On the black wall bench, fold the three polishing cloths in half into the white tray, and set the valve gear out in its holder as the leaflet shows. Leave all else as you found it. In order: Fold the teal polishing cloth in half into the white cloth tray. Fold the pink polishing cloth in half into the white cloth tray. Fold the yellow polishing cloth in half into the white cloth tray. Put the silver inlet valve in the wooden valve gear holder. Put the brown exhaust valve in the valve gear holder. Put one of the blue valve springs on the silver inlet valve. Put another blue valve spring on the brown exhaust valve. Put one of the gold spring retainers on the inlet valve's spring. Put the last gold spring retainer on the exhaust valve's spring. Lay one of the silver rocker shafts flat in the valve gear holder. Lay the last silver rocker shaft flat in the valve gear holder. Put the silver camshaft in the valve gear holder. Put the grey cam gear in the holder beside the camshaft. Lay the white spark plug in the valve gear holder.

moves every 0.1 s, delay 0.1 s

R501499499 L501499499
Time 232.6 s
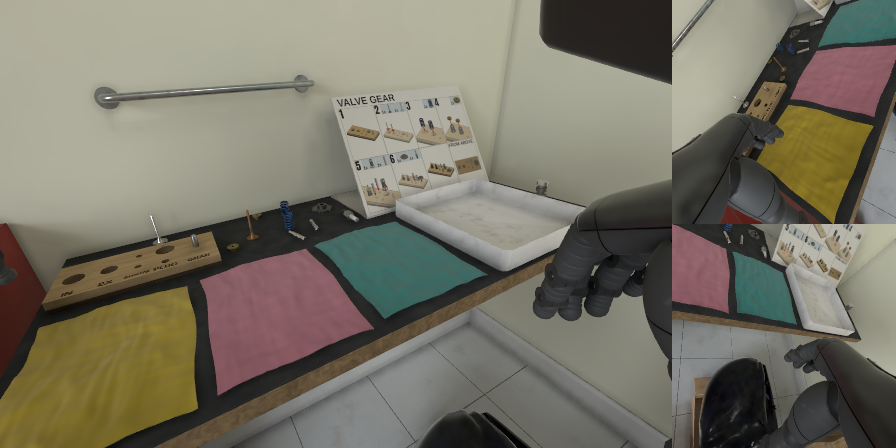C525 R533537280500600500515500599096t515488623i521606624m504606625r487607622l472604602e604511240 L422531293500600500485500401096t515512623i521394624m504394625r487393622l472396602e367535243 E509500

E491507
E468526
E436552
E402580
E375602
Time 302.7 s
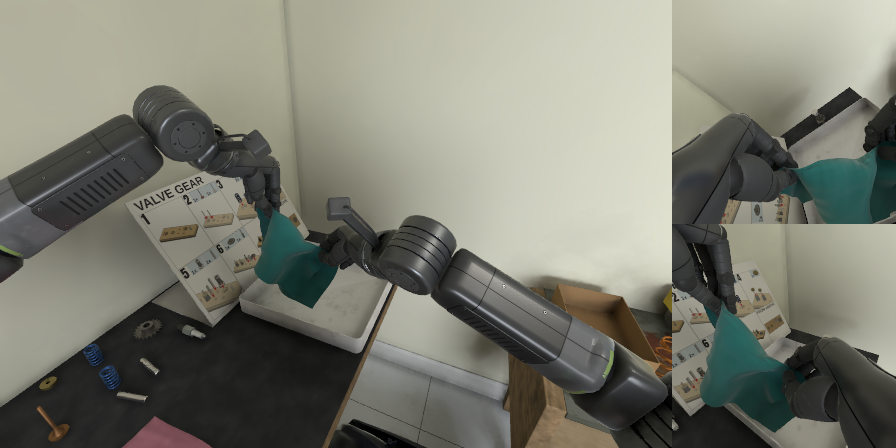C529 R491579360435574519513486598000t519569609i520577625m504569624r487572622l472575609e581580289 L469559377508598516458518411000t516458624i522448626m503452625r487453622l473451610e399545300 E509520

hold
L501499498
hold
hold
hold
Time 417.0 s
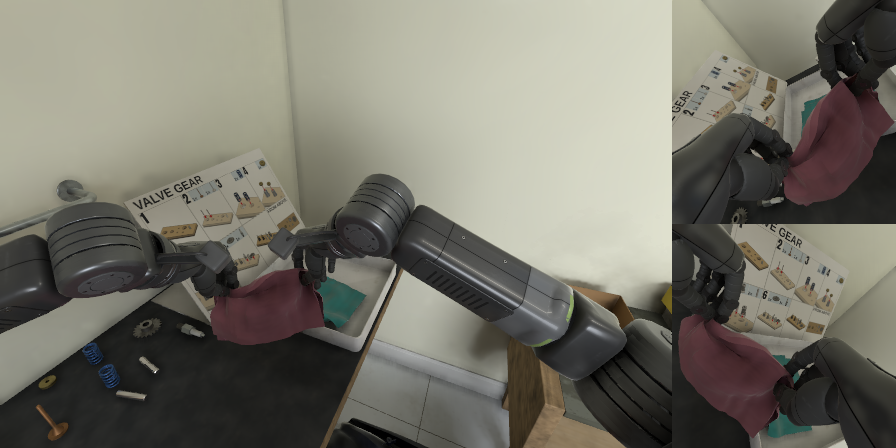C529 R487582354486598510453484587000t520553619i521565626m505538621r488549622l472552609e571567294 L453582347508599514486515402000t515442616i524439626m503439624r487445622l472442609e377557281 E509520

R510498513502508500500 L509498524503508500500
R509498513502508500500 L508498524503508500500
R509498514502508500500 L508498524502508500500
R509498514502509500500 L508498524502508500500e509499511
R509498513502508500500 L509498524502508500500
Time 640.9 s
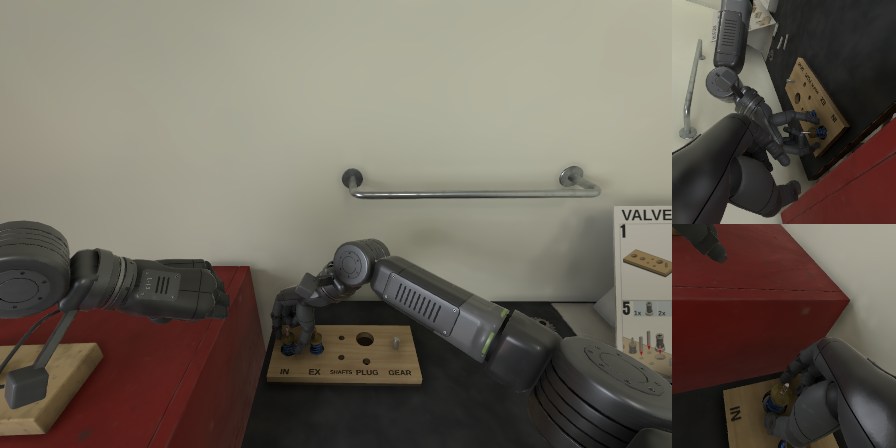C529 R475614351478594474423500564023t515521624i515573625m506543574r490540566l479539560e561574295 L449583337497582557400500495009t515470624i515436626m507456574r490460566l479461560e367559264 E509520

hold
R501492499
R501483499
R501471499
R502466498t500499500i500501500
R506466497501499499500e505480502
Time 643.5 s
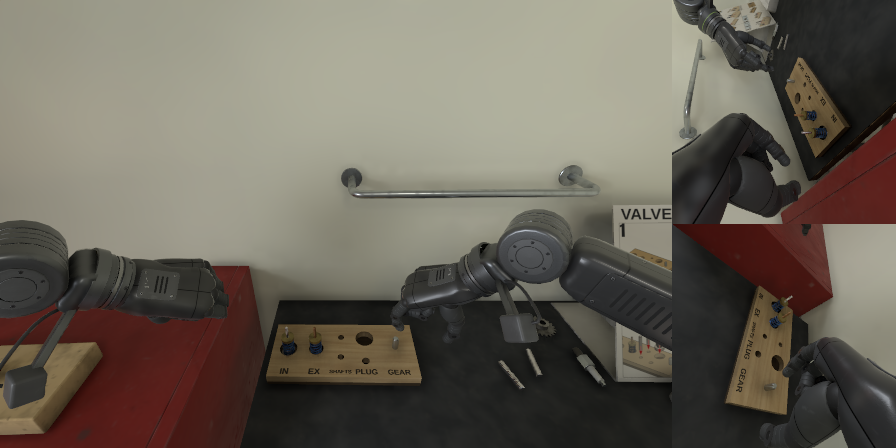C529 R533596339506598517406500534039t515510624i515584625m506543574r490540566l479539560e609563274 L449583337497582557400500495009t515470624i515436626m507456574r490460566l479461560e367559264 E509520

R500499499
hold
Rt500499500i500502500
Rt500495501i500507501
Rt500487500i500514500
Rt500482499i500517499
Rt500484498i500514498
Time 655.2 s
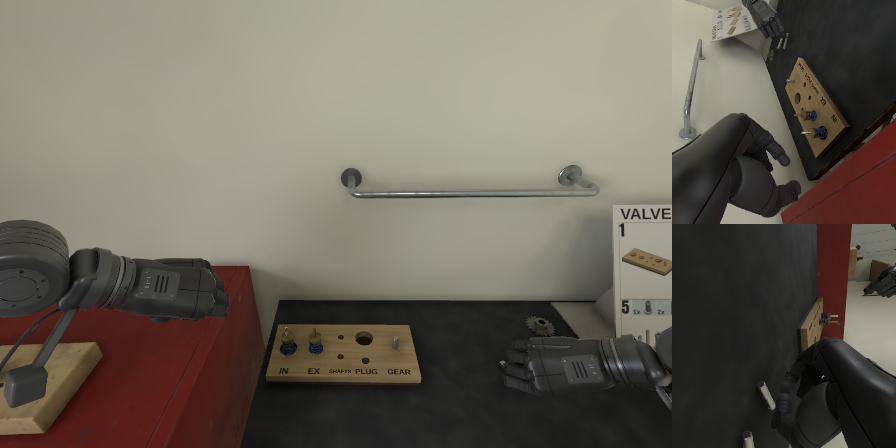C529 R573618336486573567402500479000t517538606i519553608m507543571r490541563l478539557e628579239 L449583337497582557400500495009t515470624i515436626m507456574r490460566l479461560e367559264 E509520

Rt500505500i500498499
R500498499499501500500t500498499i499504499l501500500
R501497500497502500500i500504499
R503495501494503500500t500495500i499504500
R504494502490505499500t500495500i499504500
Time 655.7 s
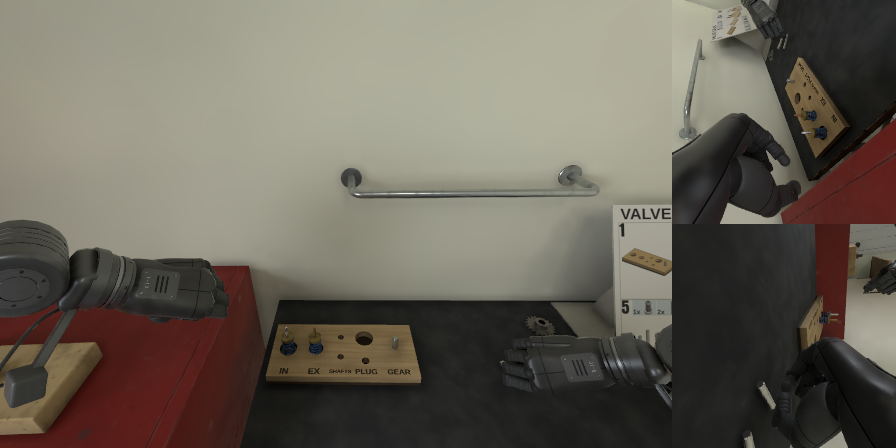C529 R574618336487575565402499481000t517539606i519556608m507543574r490540566l479539559e628578239 L449583337497582557400500495009t515470624i515436626m507456574r490460566l479461560e367559265 E509520

R505493502488506499500t500495500i499505500
R505493503488507500500t500495501i499505500
R506494503488507500500t500496500
R506495504488506499500t500496500i499504500
R507496505488506499500i500503500
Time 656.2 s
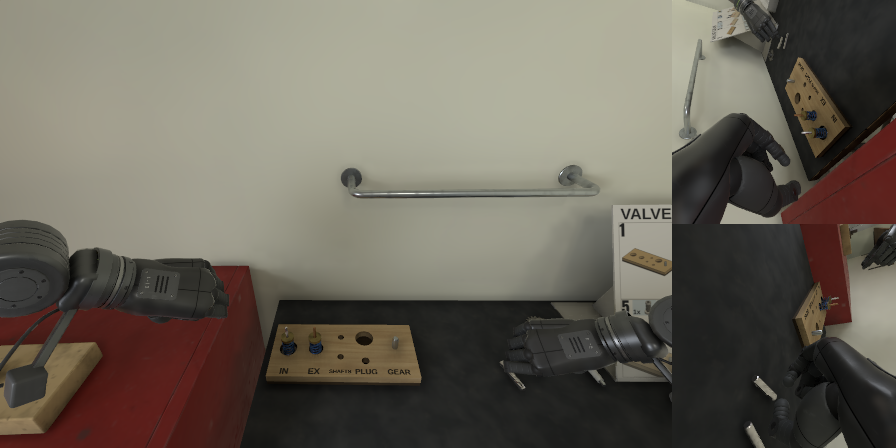C529 R576616337493586550400497492006t517532606i518562608m507543574r490540566l479539559e627576245 L449583337497582557400500495009t515470624i515436626m507456574r490460566l479461560e367559264 E509520

R508499506488506499500
R509501507488507500500t500499500
R509501508488507500500
R509501508488507500500
R509502508488506499500
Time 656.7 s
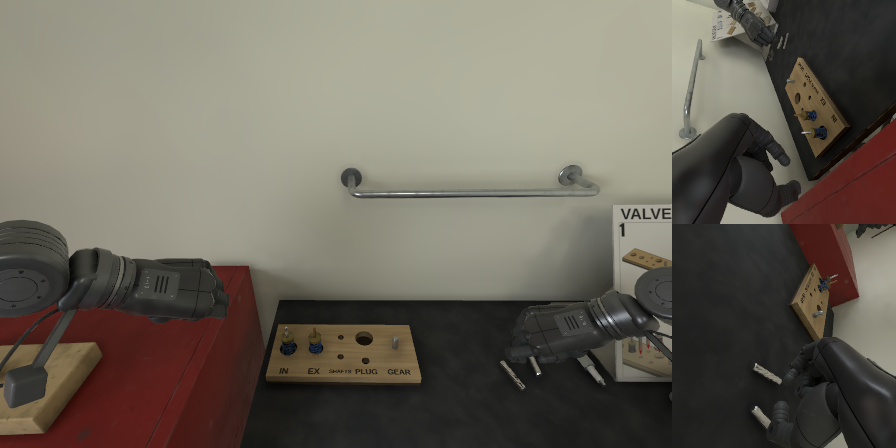C529 R581616340498595532400497503010t517529606i518565608m507543574r490540566l479539559e624575252 L449583337497582557400500495009t515470624i515436626m507456574r490460566l479461560e367559264 E509520

R509502508488506499500
R509502508488506499500
R508501507489506499500
R507501505492505499500
R504500503495503500500
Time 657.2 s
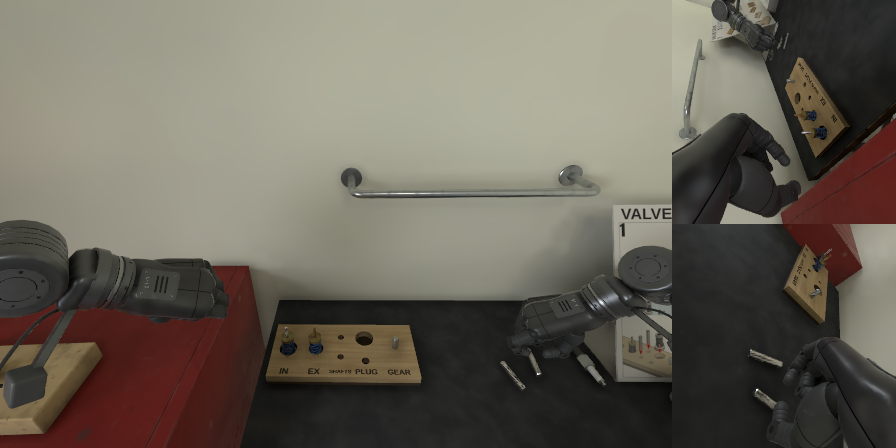C529 R585618343501599512401499514010t517529606i518565608m507543574r490540566l479539559e619573261 L449583337497582557400500495009t515470624i515436626m507456574r490460566l479461560e367558264 E509520

hold
hold
R500499499
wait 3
R501500499
hold
R501500499
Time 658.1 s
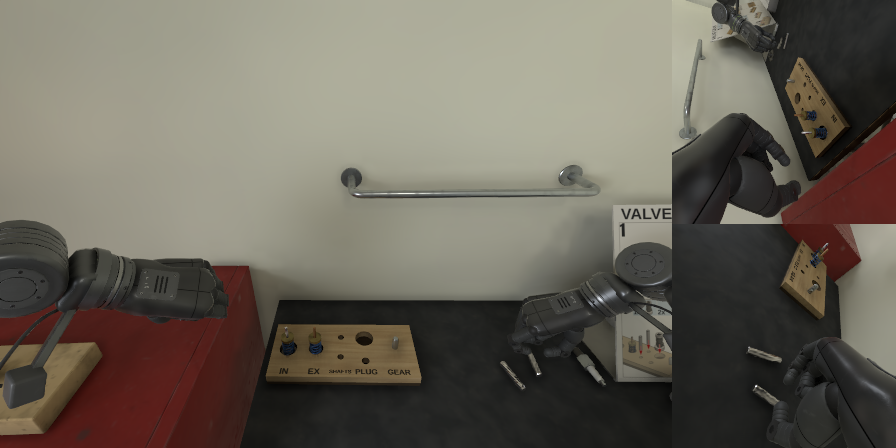C529 R586618344501600509401500516010t517529606i518565608m507543574r490540566l479539559e617573263 L449583337497582557400500495009t515470624i515436626m507456574r490460566l479461560e367558264 E509520

hold
hold
R500500499
R500501499
R500503499499500500500
R500504500e498498503
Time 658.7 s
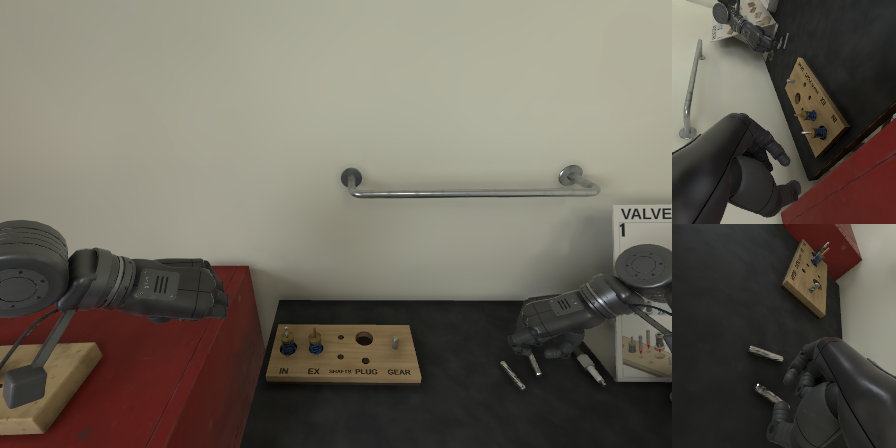C529 R586619344501600509401500516010t517529606i518565608m507543574r490540566l479539559e617573263 L449583337497582557400500495009t515470624i515436626m507456574r490460566l479461560e367558264 E509520

R500505500
R500505500
R500506499499500500500
R500505499
R501504499
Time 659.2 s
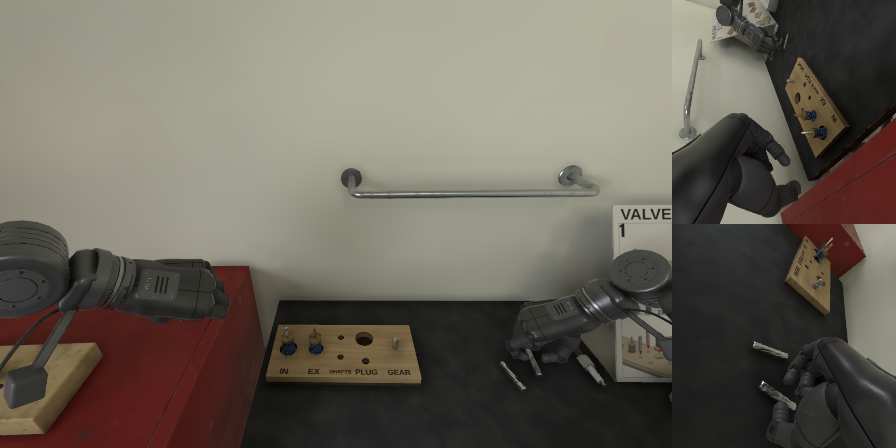C529 R586622344501600507401500516010t517529606i518565608m507543574r490540566l479539559e616573264 L449583337497582557400500495009t515470624i515436626m507456574r490460566l479461560e367559264 E509520

R500504499
hold
R500500500
hold
R500499499
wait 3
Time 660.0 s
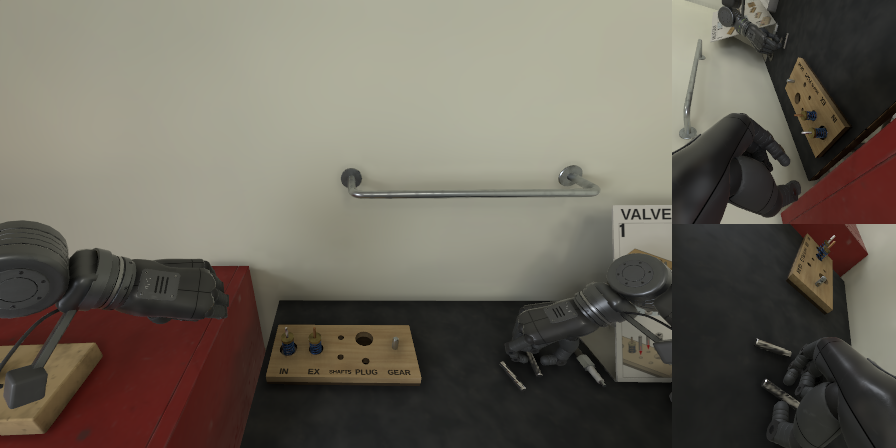C529 R586624344501600507401500516010t517529606i518565608m507543574r490540566l479539559e616574264 L449583337497582557400500495009t515470624i515436626m507456574r490460566l479461560e367559264 E509520

R500500499
hold
R500501499
hold
R500501499
hold
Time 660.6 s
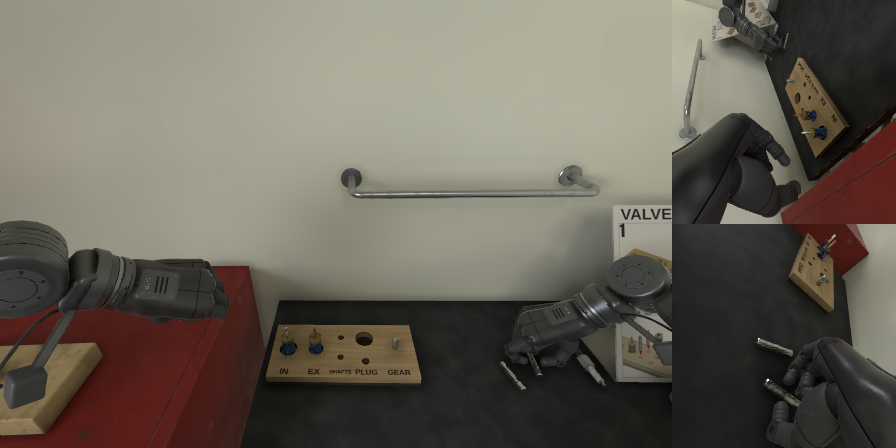C529 R586625344501600507401500516010t517529606i518565608m507543574r490540566l479539559e616575264 L449583337497582557400500495009t515470624i515436626m507456574r490460566l479461560e367559264 E509520

R500501499
hold
R500501500
hold
R500501499
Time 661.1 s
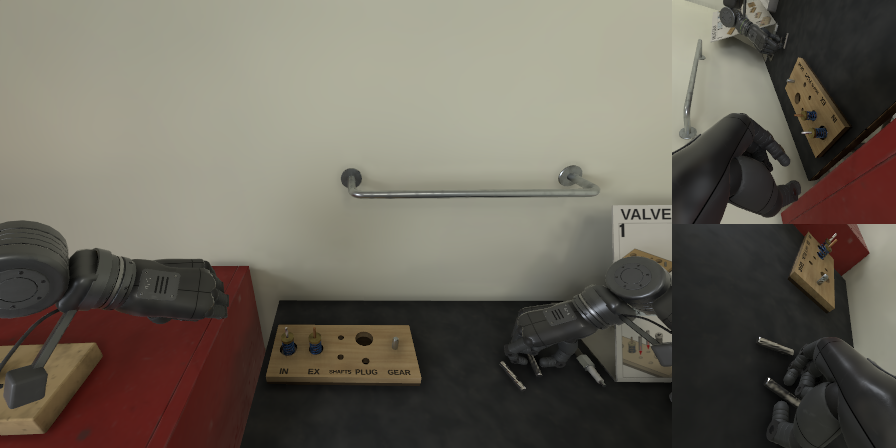C529 R586625344501600507401500516010t517529606i518565608m507543574r490540566l479539559e616575264 L449583337497582557400500495009t515470624i515436626m507456574r490460566l479461560e367559264 E509520

hold
Ri499501500
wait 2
Rt501501500i500500501
Rt500505500i500496501
hold
Ri500495500
Rt500502500i500495500
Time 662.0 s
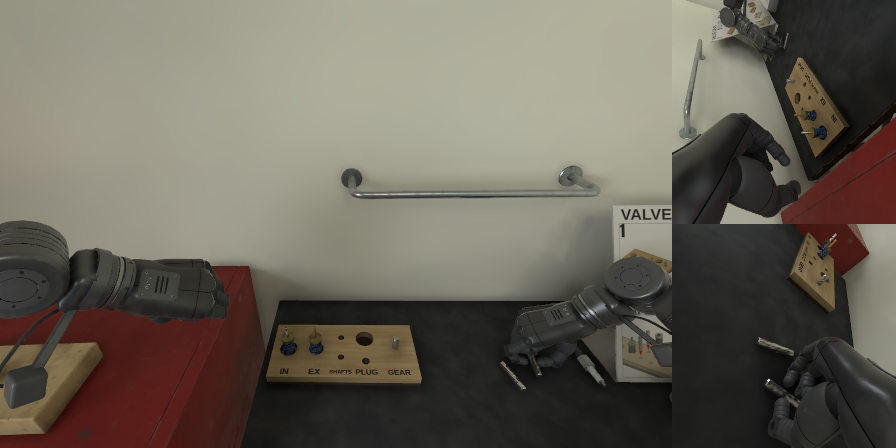C529 R586625344501600507401500516004t517533606i518562608m507543574r490540566l479539559e616575264 L449583337497582557400500495009t515470624i515436626m507456574r490460566l479461560e367559264 E509520

Ri500495500
Rt500501500i500495500
Rt500502500i500495500
Rt500501500i500495500
Rt500499499i500499499
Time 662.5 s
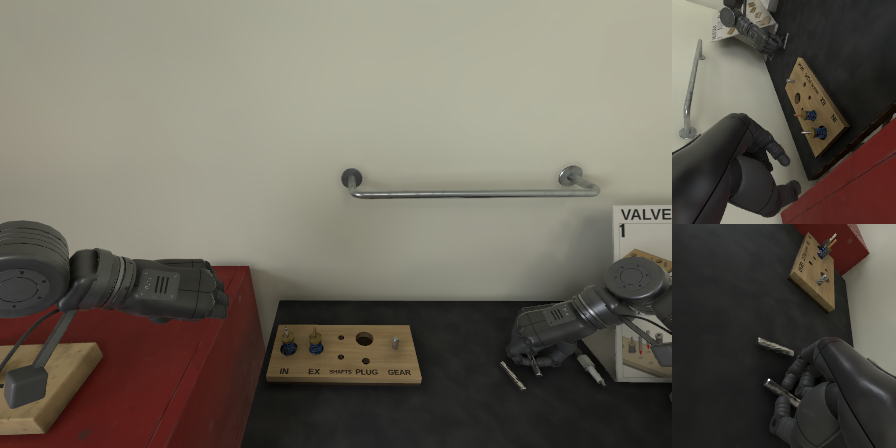C529 R586625344501600507401500516000t517535607i518557608m507543574r490540566l479539559e616575265 L449583337497582557400500495009t515470624i515436626m507456574r490460566l479461560e367559264 E509520

Rt501502498i501498498m500500498r500500498l500500498
Rt501503498m500500497r500500497
Ri501497499m500500497r500500497l501500497
Rm500500497r500500497
Rm500500497r500500497l501500498
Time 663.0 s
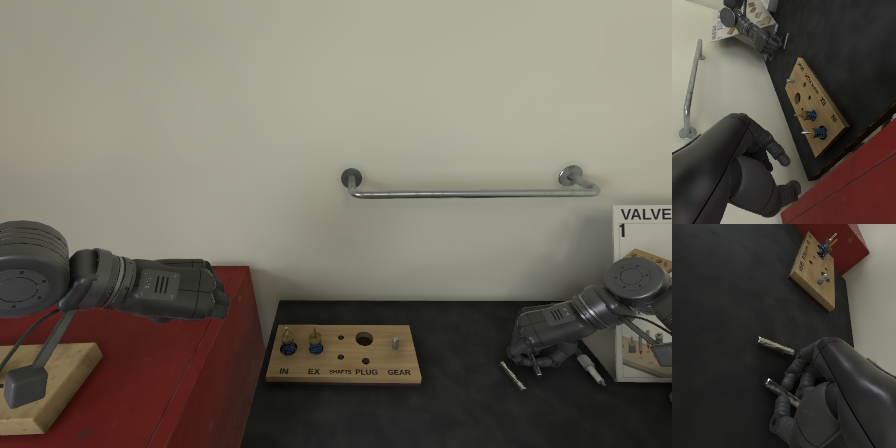C529 R586626344501600507401500516000t518535606i519556607m507543571r490540563l479539557e616575264 L449583337497582557400500495009t515470624i515436626m507456574r490460566l479461560e367559264 E509520

Rt500503499m500500497r500500497l500500498
Rm500500497r500500497l500500498
Rm500500497r500501498l500501498
Rr500501498
hold
Ri500497499m500501499r500501499l500501499
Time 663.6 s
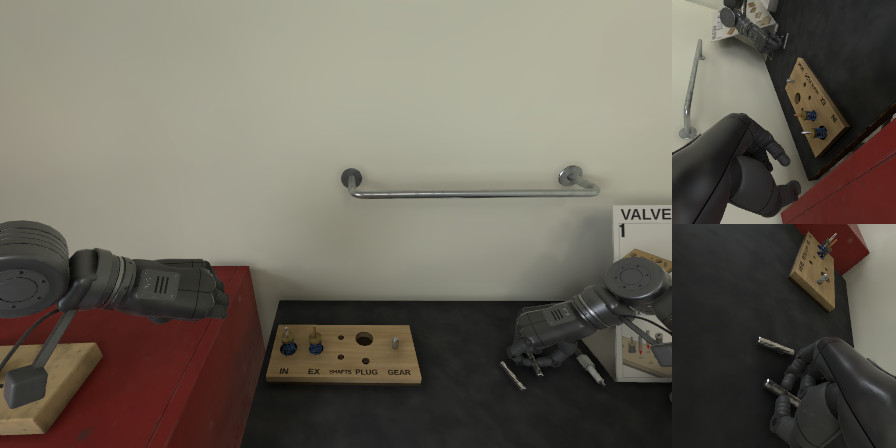C529 R586626344501600507401500516000t517536606i519556607m507543566r490541559l479540553e616575264 L449583337497582557400500495009t515470624i515436626m507456574r490460566l479461560e367559264 E509520

hold
R500499499
R501497499r499501499
R501495499
R501492499
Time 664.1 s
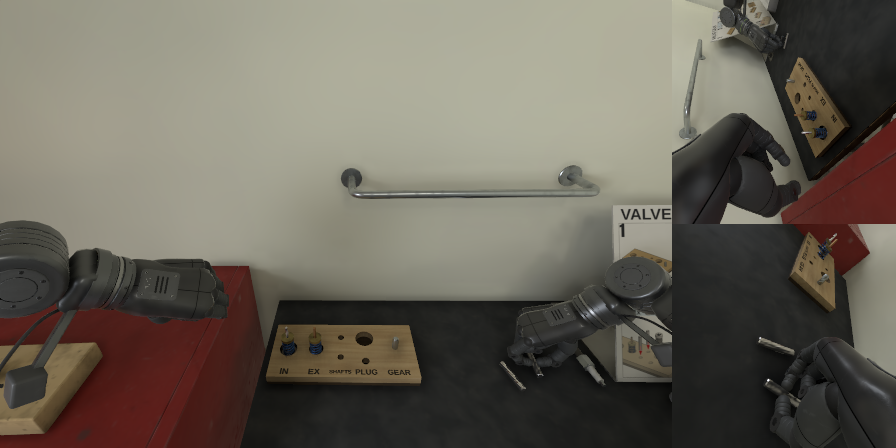C529 R587625344501600507401500516000t517536606i519556607m507544565r490542558l478541552e616575264 L449583337497582557400500495009t515470624i515436626m507456574r490460566l479461560e367559264 E509520

R500489499
R499488499
R499488499
R500489500
R501490500
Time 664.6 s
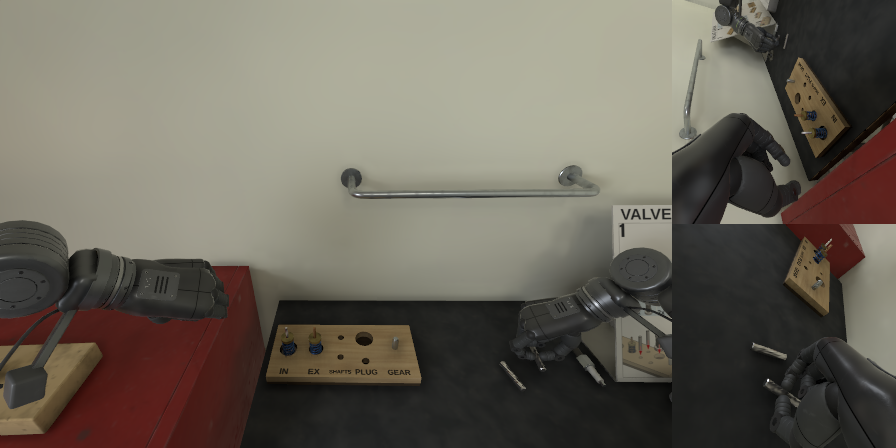C529 R586621344501600507401500516000t517536606i519556607m507544565r490542557l478541552e616573264 L449583337497582557400500495009t515470624i515436626m507456574r490460566l479461560e367559264 E509520

R500493499
hold
hold
hold
R496498498
R491496496
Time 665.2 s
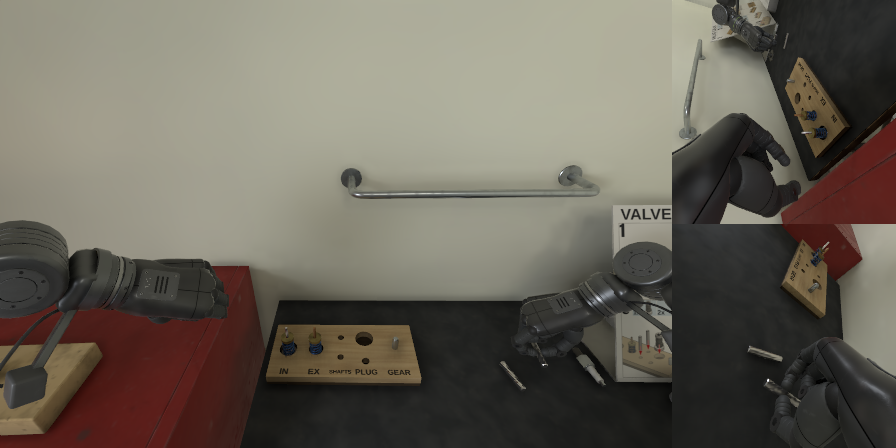C529 R586619344501600507401500516000t517536606i519556607m507544565r490542557l478541552e616573264 L449583337497582557400500495009t515470624i515436626m507456574r490460566l479461560e367559264 E509520

R484493493
R479491492
R476491492
R475493493
R475495494
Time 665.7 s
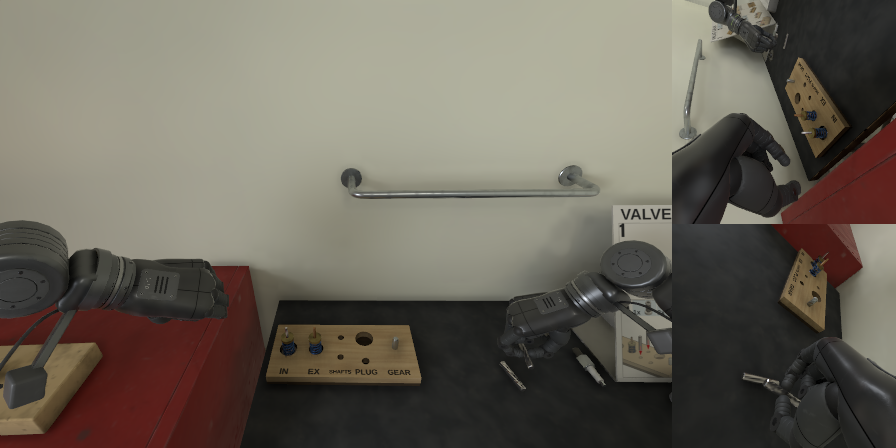C529 R577616341501600507401500516000t517536606i519556607m507544565r490542557l478541552e617572263 L449583337497582557400500495009t515470624i515436626m507456574r490460566l479461560e367559264 E509520

R474498495499499500500e497498505
R474499497e495498507
R474499497500499500500e495499507
R474498497
R474499497500499500500
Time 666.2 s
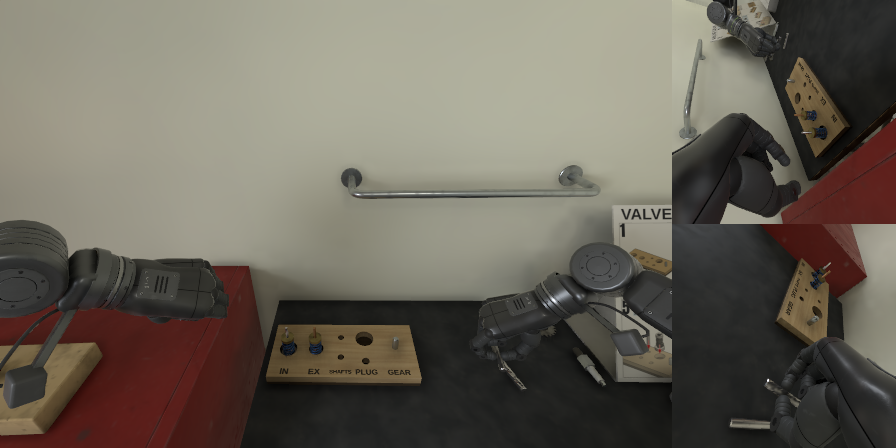C529 R565615340501600506401500515000t517536606i519556607m507544565r490542557l478541552e616572265 L449583337497582557400500495009t515470624i515436626m507456574r490460566l479461560e367558264 E509520

R474499497500498500500
R474499497
R474499497
R474499497500499500500
R474499496
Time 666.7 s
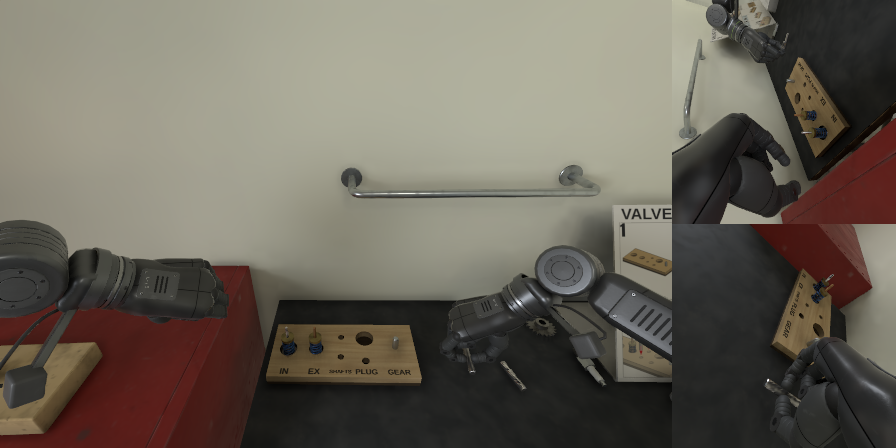C529 R551615339501600506401501513000t517536606i519556607m507544565r490542557l478541552e613573269 L449583337497582557400500495009t515470624i515436626m507456574r490460566l479461560e367558264 E509520

R474499497e492498509
R474499497501499501500
R475499497
R474499496500499500500
R474499496500499500500
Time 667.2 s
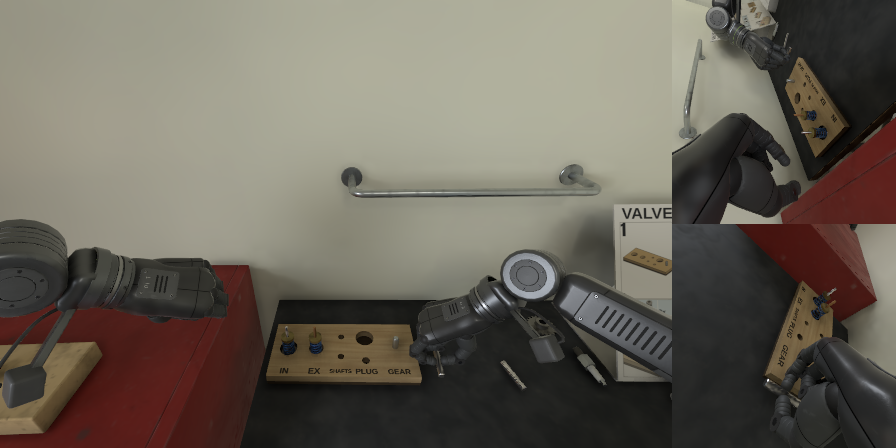C529 R538615338501600507401500511000t517536606i519556607m507544565r490542557l478541552e609573273 L449582337497582557400500495009t515470624i515436626m507456574r490460566l479461560e367558264 E509520

R474498497500499500500
R475499497500499500500
R475500497500499500500
R475501497
R476505498500499501500e486500509
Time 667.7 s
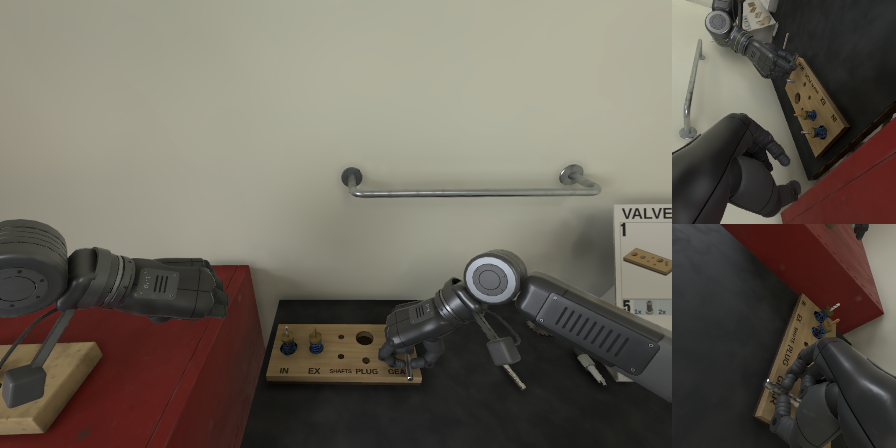C529 R525615337501600506400501509000t517536606i519556607m507544565r490542557l478541552e603573278 L449582337497582557400500495009t515470624i515436626m507456574r490460566l479461560e367558264 E509520

R478508499e486501509
R482508500
R487506499501500500500
R493502499
hold
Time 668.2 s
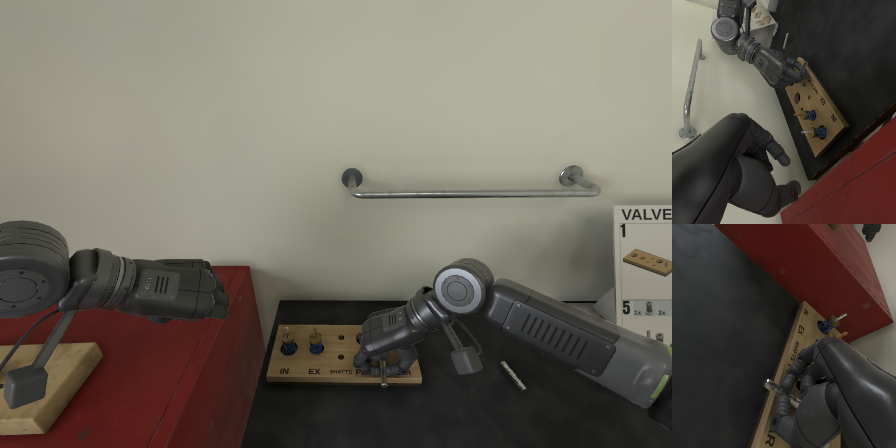C529 R516619337501600507400500509000t517536606i519556607m507544565r490542557l478541552e597575282 L449583337497582557400500495009t515470624i515436626m507456574r490460566l479461560e367559264 E509520

hold
R501499499
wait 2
R501500499
hold
R501500499
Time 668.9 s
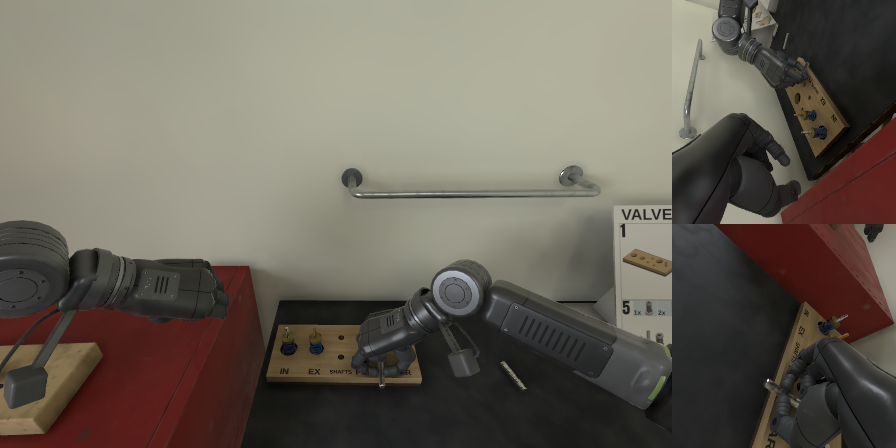C529 R516620337501600507400500509000t517536606i519556607m507544565r490542557l478541552e596575282 L449583337497582557400500495009t515470624i515436626m507456574r490460566l479461560e367559264 E509520

R501500499
hold
R501500499
R501499499
hold
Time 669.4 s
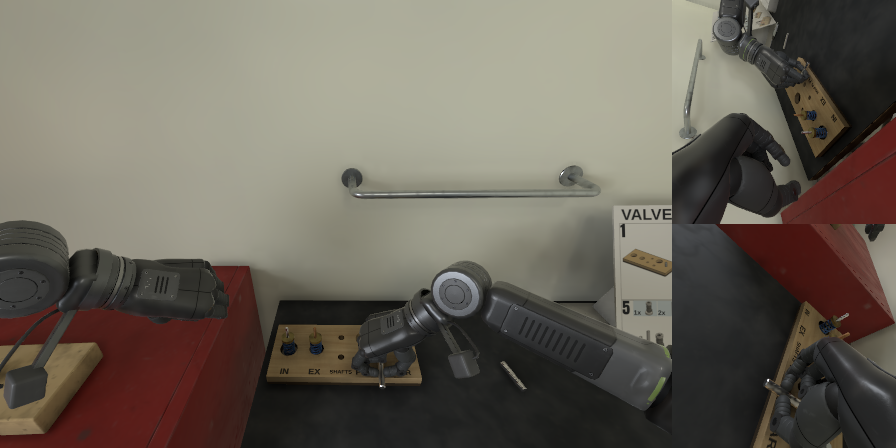C529 R516620337501600507400500509000t517536606i519556607m507544565r490542557l478541552e596575282 L449583337497582557400500495009t515470624i515436626m507456574r490460566l479461560e367559264 E509520

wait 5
Rt500501500i500499500
Rt500499500i500501500
hold
Rt500498500i500502500
Rt500497500i500503500
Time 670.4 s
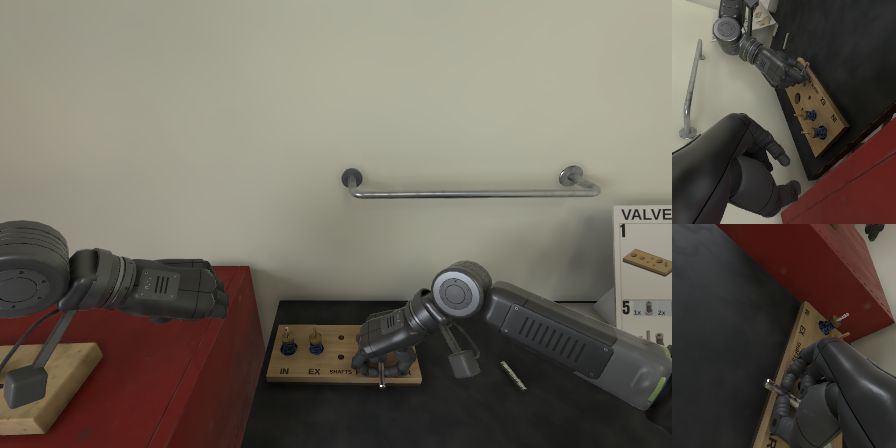C529 R516620337501600507400500509001t517535606i519557607m507544565r490542557l478541552e596575282 L449583337497582557400500495009t515470624i515436626m507456574r490460566l479461560e367559264 E509520

Rt500494501i499507500m500500501r500500501l500500501
Rt500494501i498510500m500499505r500499504l500499504
Rt500496500i499507500m500500506l500499503
Rm500500506l500500503
Ri500500501m500500505r500500502l500500502
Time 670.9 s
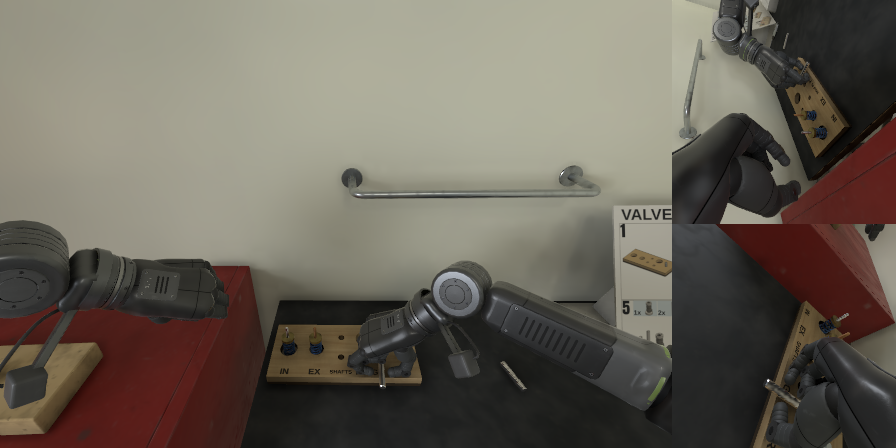C529 R516620337501600507400500509012t517528607i517566607m507543569r490541561l478540555e597575282 L449583337497582557400500495009t515470624i515436626m507456574r490460566l479461560e367559264 E509520

Rr500500502
Rr500500502
Rr500500502l501500501
Rr500500502
Rr500500502
R501499499501500500500l500499501
R501498498503500500500r500499501
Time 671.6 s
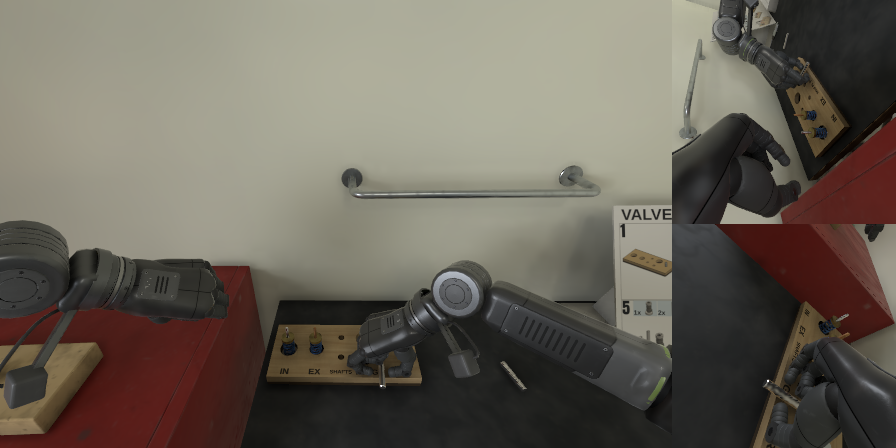C529 R516620337501600507400500509013t517527606i517566608m507543574r490541565l478540558e597575282 L449583337497582557400500495009t515470624i515436626m507456574r490460566l479461560e367559264 E509520

R501497497507500499500
R500496496511500499500l501499501
R500496495513500499500
R501497495514500499500
R501498495514499499500
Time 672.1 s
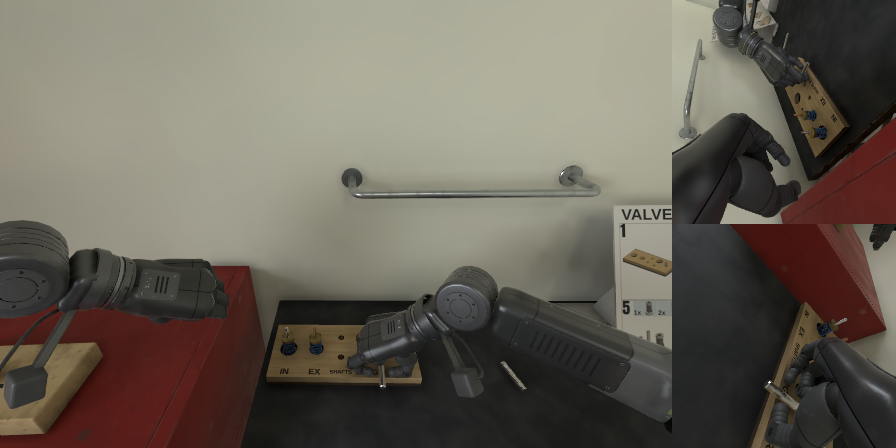C529 R516619336502598520400500509013t517527606i517567608m507543574r490540566l479539560e600575280 L449583337497582557400500495009t515470624i515436626m507456574r490460566l479461560e367559264 E509520

R501498496514499499500
R501499496513500500500
R500499496513500500500
R501500496514500499500t500501500
R500499496514499499500
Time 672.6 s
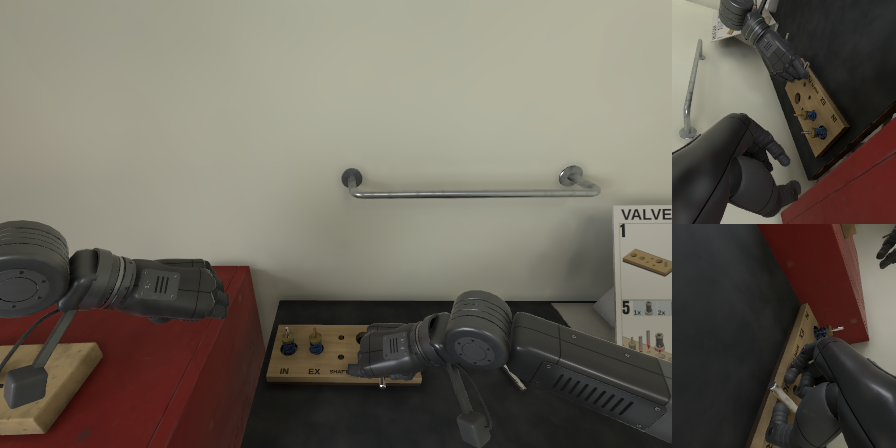C529 R516618336503591542400500508013t517527606i517567608m507543574r490540566l479539560e605576276 L449583337497582557400500495009t515470624i515436626m507456574r490460566l479461560e367559264 E509520

R501500495514499499500
R501500496514500499500
R501500496513500499500i500499499
R500499497510500500500
R501499498507500500500i500499500
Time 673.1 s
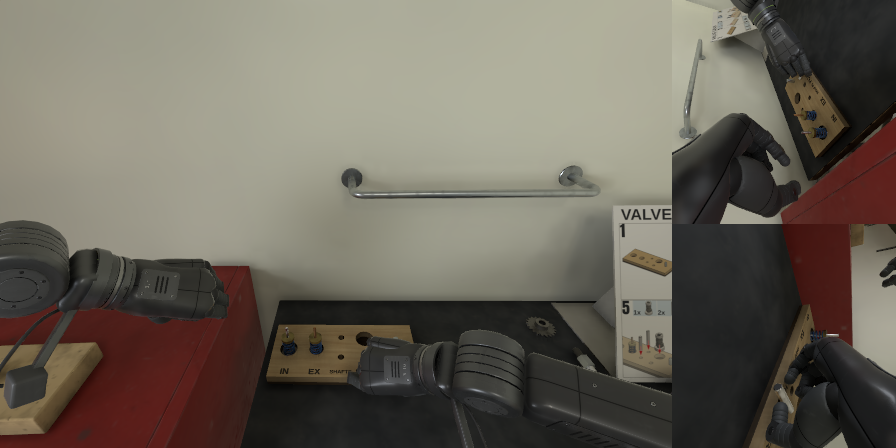C529 R516618335505579562400500508012t517528606i517566608m507543574r490540566l479539560e608580272 L449583337497582557400500495009t515470624i515436626m507456574r490460566l479461560e367559264 E509520

hold
hold
R500499499
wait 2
R501500499
R501502498t500501500i500499500
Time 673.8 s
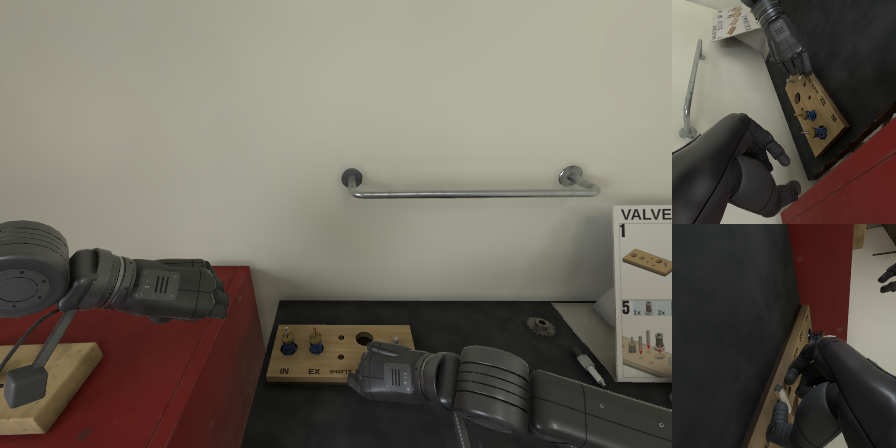C529 R516618335505575566400500508011t517528606i517566608m507543574r490540566l479539560e608582271 L449583337497582557400500495009t515470624i515436626m507456574r490460566l479461560e367559264 E509520

R501503498501499500500t500502500i500497499l500500499
R500503498t500501500i500499500l500501500
R500502499
hold
hold
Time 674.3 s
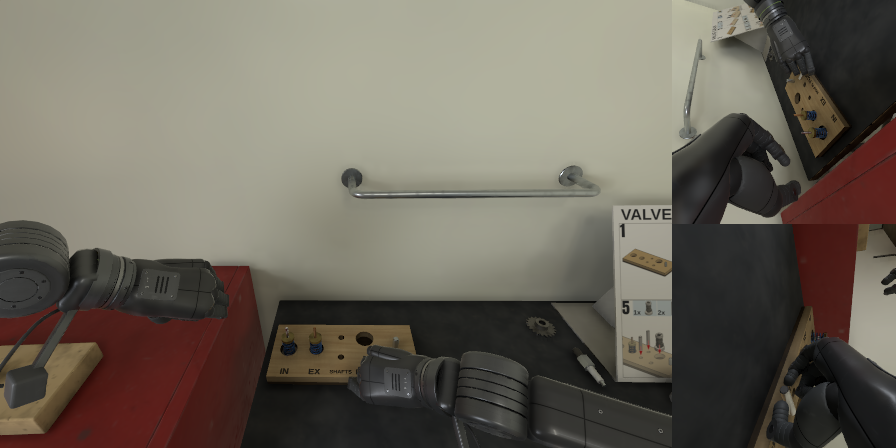C529 R516620335505574567400500507009t517530606i518564608m507543574r490540566l479540560e608583270 L449583337497582557400500495009t515470624i515436626m507456574r490460566l479461560e367559264 E509520

Rl500499500
hold
Rt500504500i501495500
hold
Rt500504500i500495500
Ri500495500
Rt500502500i500495500
Rt500502500i501495500
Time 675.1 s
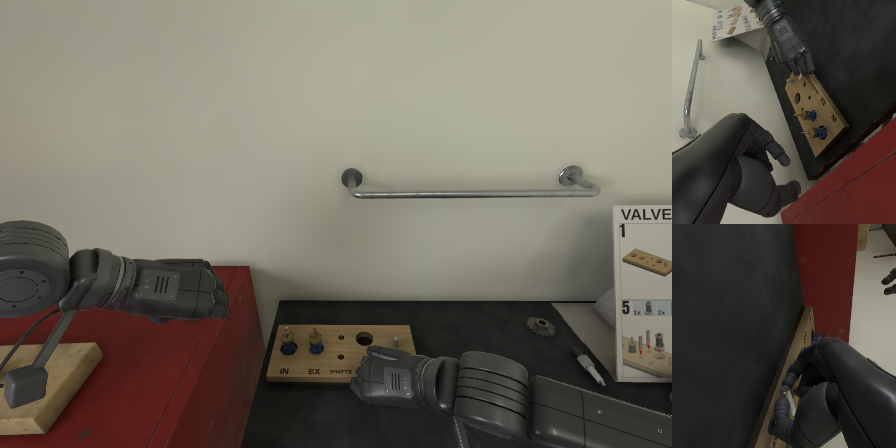C529 R516620335505574567400500507002t517534606i518558608m507543574r490540566l478539560e608583270 L449583337497582557400500495009t515470624i515436626m507456574r490460566l479461560e367559264 E509520

Rt500499500i500499499
Rt501501498i501497497m500500499r500501499l501501499
Rt501503497i501496497m500500497r500500497l501500497
Ri501497498l501500497
Rt500504499i500496499m500500497r500500497l501500497
